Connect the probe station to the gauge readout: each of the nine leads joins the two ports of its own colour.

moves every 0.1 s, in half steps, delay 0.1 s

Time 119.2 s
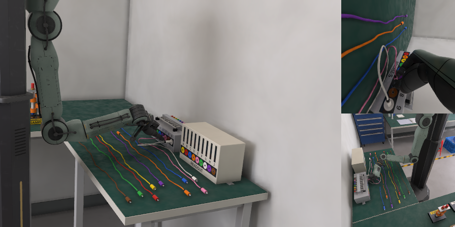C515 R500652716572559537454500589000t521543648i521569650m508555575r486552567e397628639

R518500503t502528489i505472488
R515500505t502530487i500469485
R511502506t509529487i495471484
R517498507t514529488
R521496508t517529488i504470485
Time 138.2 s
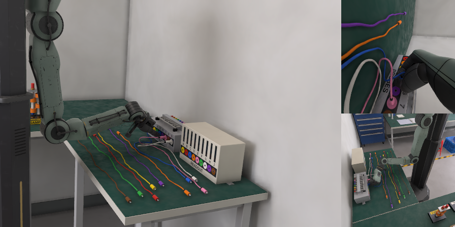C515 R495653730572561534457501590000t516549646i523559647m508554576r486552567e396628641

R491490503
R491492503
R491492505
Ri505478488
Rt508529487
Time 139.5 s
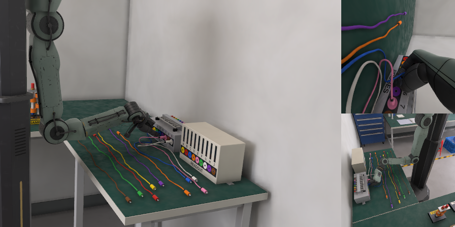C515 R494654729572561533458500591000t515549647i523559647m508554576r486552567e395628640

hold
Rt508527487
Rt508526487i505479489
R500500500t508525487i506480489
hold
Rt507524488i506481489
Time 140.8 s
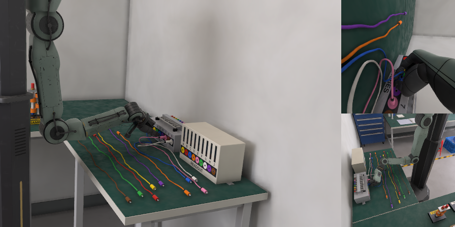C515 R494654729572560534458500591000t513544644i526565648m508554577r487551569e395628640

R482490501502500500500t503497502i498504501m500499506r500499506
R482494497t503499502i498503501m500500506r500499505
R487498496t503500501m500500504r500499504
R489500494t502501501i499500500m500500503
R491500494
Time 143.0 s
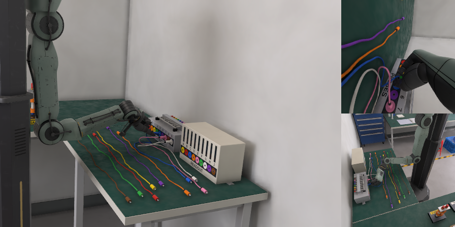C515 R489652728572560534458500591000t520547649i522567650m508552589r487548579e391628638

Rt501515494i502486495m500500496
R497500504t501508497i501493498m500500496r500500497
R499500504t500494502i499506503m500500504r500500504
R505500505i500502502
R509500506i500499501
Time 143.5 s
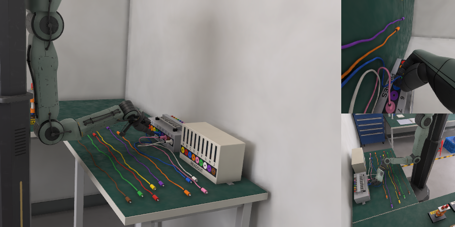C515 R489652729572560534458499591000t519548648i522563649m508552585r487548575e391628638

R509500506t500504499i501495498
R508500503t500516495i502486494m500500497r500501497
Rt501524491i503480491m500500496r500500496
Rt502525490i504479490
R500500500t502527488i502476487m500500496r500500497
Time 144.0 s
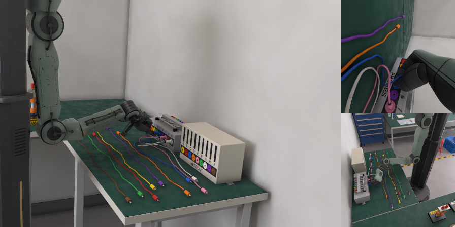C515 R490652730572560534458500591000t521548648i526561649m508552587r487549577e393628639

Rt502527487m500500496r500500497
Rt504528488i503475487m500500496r500500497
Rm500500496r500501497
Rm500500496r500501497
Rm500500496r500501497
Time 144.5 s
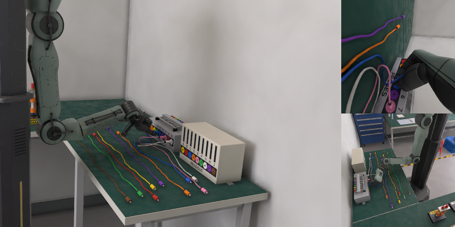C515 R490652729572560534458499591000t518549648i523561649m508552581r487549572e393628639

R496500501m500501497r500501497
R489504502i505474487
R489504502m500501499r500501498
R497500504r500502499
R505500505t505528488
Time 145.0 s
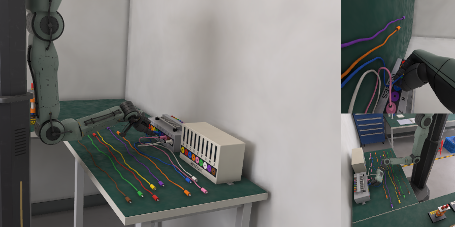C515 R489653730572560534458499591000t518549648i523560649m508554576r487550568e392628638

R510500504
R510498504
R509500506
R509500506
R509498506
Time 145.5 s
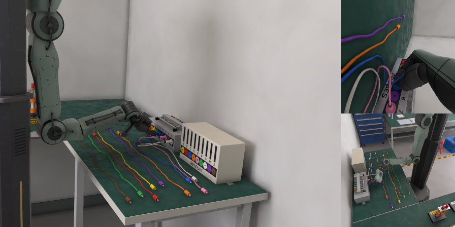C515 R490653731572560534458499591000t518549648i523561649m508554576r487552567e393628639

R511498506
R511498506t504521491i504480491m500501497r499501498
R511496506
R513496508t504528488i505473487m500500499r500500499
Rm500500501r500499500
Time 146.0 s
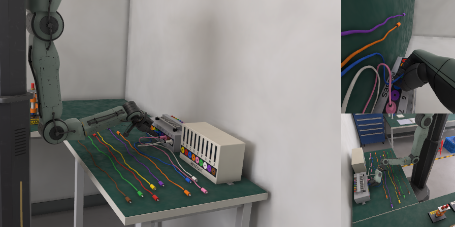C515 R492653731572560534458499591000t519549648i523561649m508555574r486553566e395628640

Rt504529487r500499501
R502496502m500500501
R494496497m500500501
R487496494
R481496491
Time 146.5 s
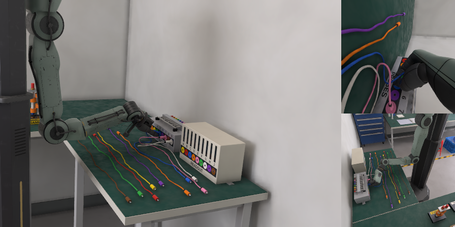C515 R492653731572560534458499591000t519548648i523560649m508554575r486552567e395628640

R481496491
R487500494
hold
hold
R500500500
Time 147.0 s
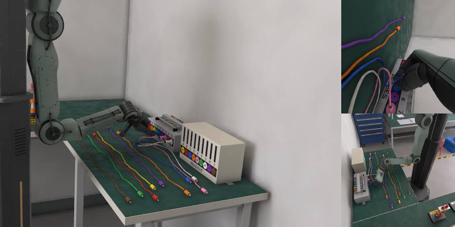C515 R489653730572560534458499591000t518549648i523560649m508555575r486552567e392628638

hold
hold
hold
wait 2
R500500498
hold
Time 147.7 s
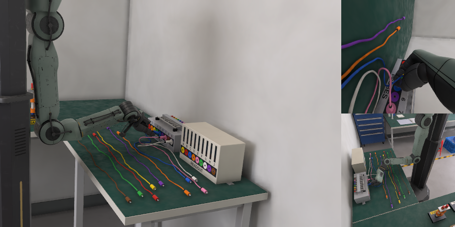C515 R489653730572560534458499591000t518549648i523560649m508555575r486552567e392628638

hold
hold
R500500502
R497502504
R501502504
R505500505
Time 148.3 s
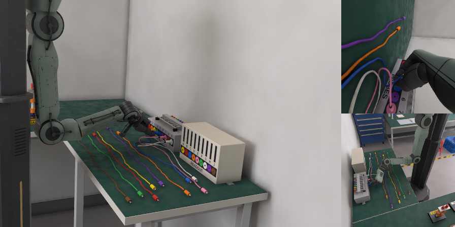C515 R489653730572560534458500591000t518549648i523560649m508555575r486552567e391628638

R509498506
R509500506
R508500503
R508500503
R509500506
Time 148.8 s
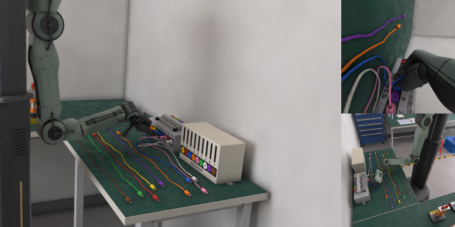C515 R490653731572560534458499591000t518549648i523560649m508555575r486552567e393628639

R511500506
R511500506
R511500506
R511500506
R513500506
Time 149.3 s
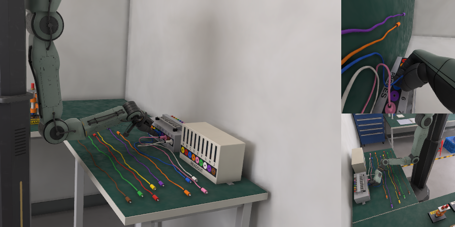C515 R492653732572560534458499591000t518549648i523560649m508555575r486552567e395628641

R515500507
R515500507
Rm500499501
R510498502
R500498498
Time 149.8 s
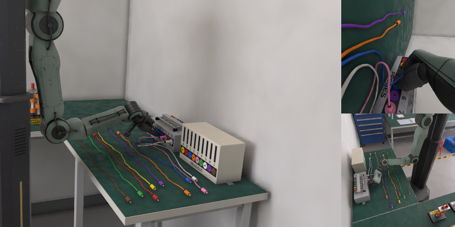C515 R493653733572560534458499591000t519549648i523560650m508555574r486552567e397628642

R489498492
R480500488m500500501
R476500488
R481498491
hold
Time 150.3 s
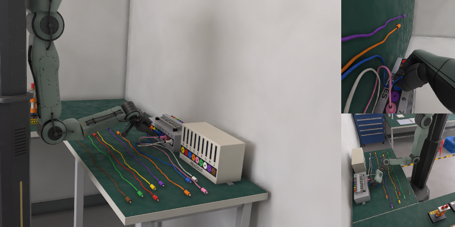C515 R490653731572560534458499591000t517549648i523560649m508554575r486552567e393628639

R498502500
hold
hold
hold
hold
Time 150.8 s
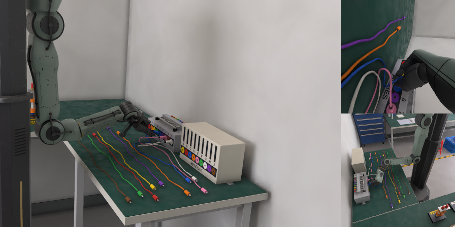C515 R489653730572560534458500591000t517549648i523560649m508554575r486552567e392628638

Rt506528488
Rt505519492i503483491m500499503r501499503
Rt503503498i500500498m500498509r501497507
Rt502491501i498512501m500499508r500498508
Rt502489501i498512501m500499509r500499507
Rm500500507r500499507
